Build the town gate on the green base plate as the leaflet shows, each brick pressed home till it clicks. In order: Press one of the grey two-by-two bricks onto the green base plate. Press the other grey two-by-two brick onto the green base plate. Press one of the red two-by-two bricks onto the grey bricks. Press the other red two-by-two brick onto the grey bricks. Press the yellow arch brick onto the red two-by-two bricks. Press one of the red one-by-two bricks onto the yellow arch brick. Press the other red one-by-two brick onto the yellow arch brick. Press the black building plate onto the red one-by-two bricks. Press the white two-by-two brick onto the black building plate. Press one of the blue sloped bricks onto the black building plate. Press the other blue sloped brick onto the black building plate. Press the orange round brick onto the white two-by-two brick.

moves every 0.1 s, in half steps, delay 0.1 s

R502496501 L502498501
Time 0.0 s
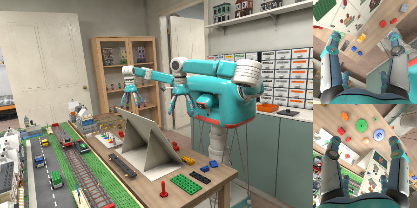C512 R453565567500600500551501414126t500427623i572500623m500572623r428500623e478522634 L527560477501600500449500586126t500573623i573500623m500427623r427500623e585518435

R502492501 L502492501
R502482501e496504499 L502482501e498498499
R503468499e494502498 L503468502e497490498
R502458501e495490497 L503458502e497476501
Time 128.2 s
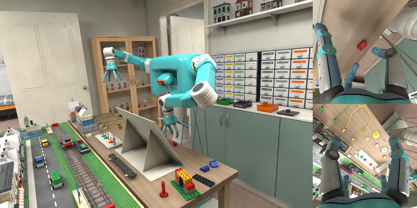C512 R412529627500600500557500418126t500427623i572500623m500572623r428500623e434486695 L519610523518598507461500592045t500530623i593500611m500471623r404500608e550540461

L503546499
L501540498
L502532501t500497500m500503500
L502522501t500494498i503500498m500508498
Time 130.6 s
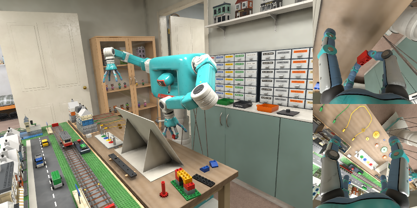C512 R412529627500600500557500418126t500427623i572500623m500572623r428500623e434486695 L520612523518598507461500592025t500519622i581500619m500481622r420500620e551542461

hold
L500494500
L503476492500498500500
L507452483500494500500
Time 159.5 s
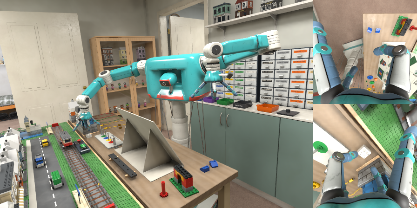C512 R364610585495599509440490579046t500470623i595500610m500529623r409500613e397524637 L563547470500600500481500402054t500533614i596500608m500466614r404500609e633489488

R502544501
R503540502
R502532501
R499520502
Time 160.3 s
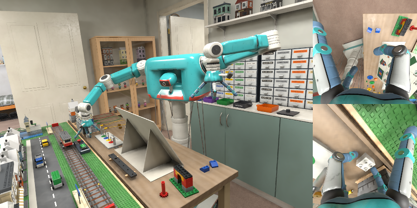C512 R364622585495599509440490579046t500470623i595500610m500529623r409500613e399532633 L563547470500600500481500402054t500533614i596500608m500466614r404500609e633489488

Rt500505500i501500499m500495500r495500496
hold
Rt500505500m500495500
Rt500505500i502500498m500495500
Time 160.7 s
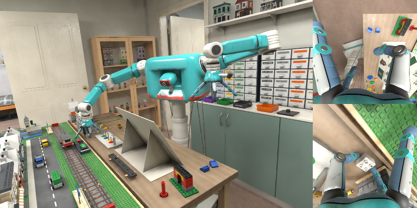C512 R365623585495599509440490579038t500474623i594500610m500526623r405500610e399532633 L563547470500600500481500402054t500533614i596500608m500466614r404500609e633489488

Rt500503499m500496499
Rt500510496i501500499m500485494r501500501
Rt500503499i502500498m500495498r500500499
Rt500509496i500500499m500487494r502500501
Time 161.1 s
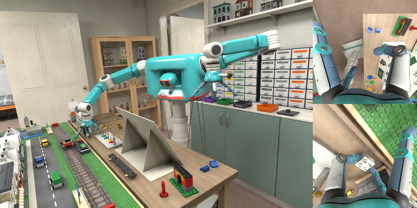C512 R365623585495599509440490579028t500479622i594500611m500520622r404500609e399532634 L563547470500600500481500402054t500533614i596500608m500466614r404500609e633489488

Rt500516492i498500502m500478489r504500503
Rt500518491i496500503m500476487r505500504
R500490500i496500503r504500503
R500478500i496500503m500478488r503500502
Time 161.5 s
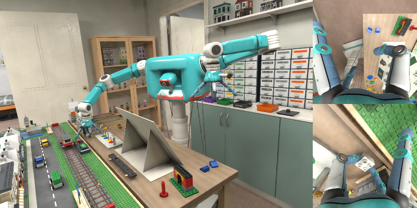C512 R365622585495599509440490579026t500480622i590500614m500519622r412500615e399532634 L563547470500600500481500402054t500533614i596500608m500466614r404500609e633489488

R502464501t500521488i495500503m500472483
R501452503t500522487m500471481
R502454501i497500502m500470481r499500499
R502466501i495500503
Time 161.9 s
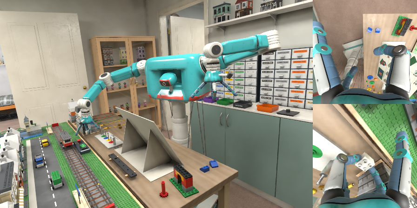C512 R364614585495599509440490579025t500480622i584500618m500519622r417500619e398528636 L563547470500600500481500402054t500533614i596500608m500466614r404500609e633489488

R500480500
R500490500
hold
hold
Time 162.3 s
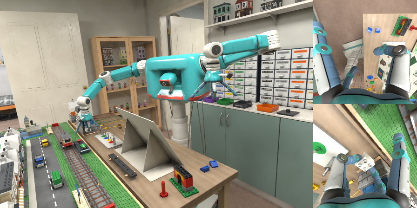C512 R365611585495599509440490579025t500480622i580500620m500519622r419500620e397525637 L563547470500600500481500402054t500533614i596500608m500466614r404500609e633489488

R507476497500498500500
R512450493498492499500
R519424486497482498500e495454516
R529408478497474498500e497446519
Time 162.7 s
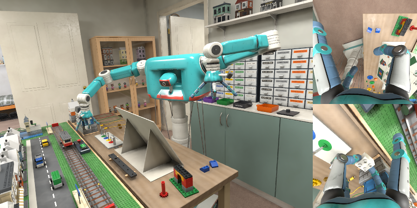C512 R366604584495600508437491577025t500480622i580500620m500519622r419500620e397523639 L563547470500600500481500402054t500533614i596500608m500466614r404500609e633489488

R535398475497470498500e497448515
R537392474495470497500
R537390474496468495500
R537392474498468496500
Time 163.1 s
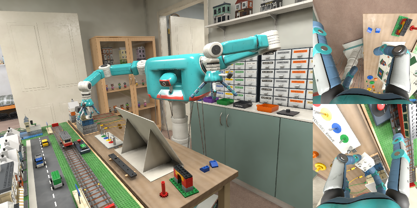C512 R374582578496600503421494561025t500480622i580500620m500519622r419500620e397511642 L563547470500600500481500402054t500533614i596500608m500466614r404500609e633489488

R536392471498468496500
R535392473496468495500
R533398476496470495500
R532408478498474496500
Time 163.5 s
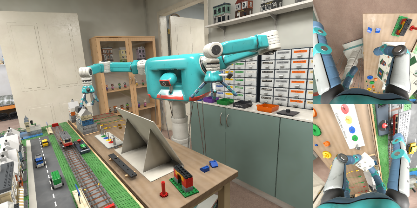C512 R381559572498600500408498540025t500480622i580500620m500519622r419500620e397503642 L563547470500600500481500402054t500533614i596500608m500466614r404500609e633489487

R525428480499482497500e501474484
R518450488
R509472494
hold
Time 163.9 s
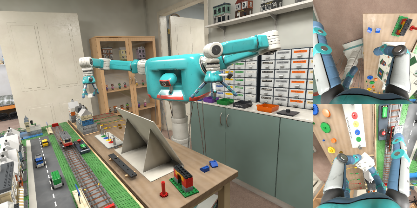C512 R386545568500600500404500530025t500480622i580500620m500519622r419500620e397497640 L563547470500600500481500402054t500533614i596500608m500466614r404500609e633489488

hold
hold
B500500498
B500500492
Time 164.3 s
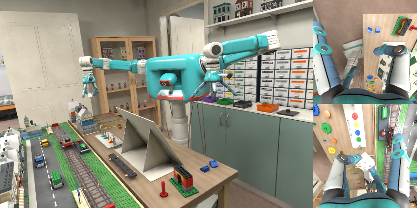C512 R386545568500600500405500530025t500480622i580500620m500519622r419500620e397497639 L563547470500600500481500402054t500533614i596500608m500466614r404500609e633489488

B500500482
B500500471
R501496506 B500499462
R499498504 L499498502 B500498455
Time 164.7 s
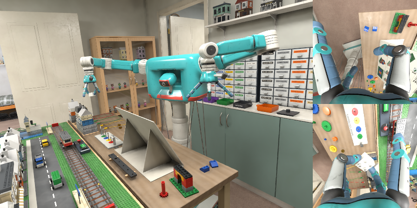C512 R386545577500600500407500536025t500480622i580500620m500519622r419500620e400497645 L556547468500600500475500403054t500533614i596500608m500466614r404500609e628489483

B500496448
B500495440
R502498501 B500494434
B500492430
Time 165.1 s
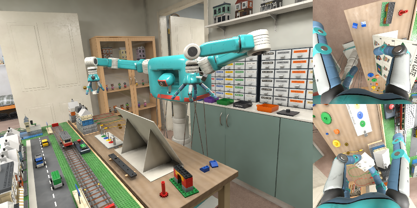C512 R385545600500600500414500550025t500480622i580500620m500519622r419500620e410497665 L536547465500600500460500408054t500533614i596500608m500466614r404500609e611489469

R499498502 L497498501 B500490426
B500488423
B500486422
B500484423
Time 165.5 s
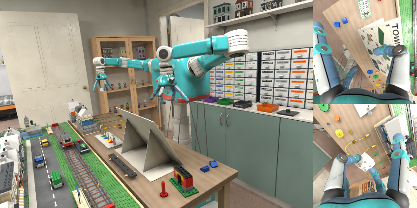C512 R391545633500600500427500569025t500480622i580500620m500519622r419500620e429497689 L506547467500600500440500420054t500533614i596500608m500466614r404500609e582489453

B500481424
B501479425
B502476426
B502474430
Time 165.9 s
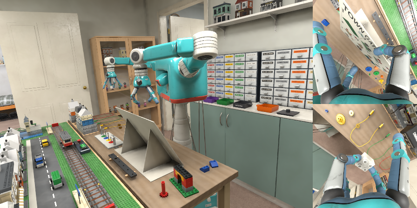C512 R405545663500600500445500584025t500480622i580500620m500519622r419500620e455497709 L478547475500600500423500436054t500533614i596500608m500466614r404500609e548489444

B503472436
B504470440
B505469451
B505467464
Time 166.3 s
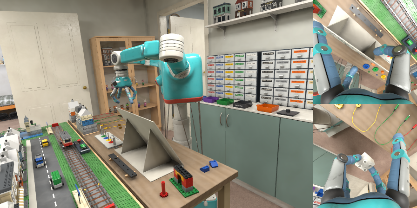C512 R422545687500600500464500593025t500480622i580500620m500519622r419500620e482497722 L455547488500600500412500453054t500533614i596500608m500466614r404500609e515489443

B504466472
L503498499 B503464480
R501498498 B502463484
R503496499 L506496499 B502463489
